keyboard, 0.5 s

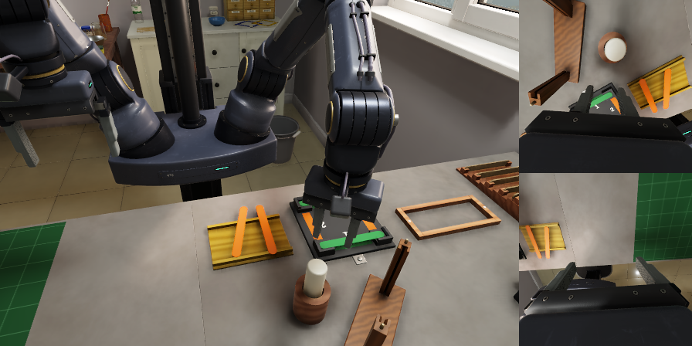R -292 282 414, 0 100 0, -97 0 -24, 110. L 130 417 365, 0 100 0, -92 0 40, 44. Base. Camera 547, 0 61 79, 100 -1 0

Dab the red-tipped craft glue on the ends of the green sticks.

L> a32 r27 s53 q32
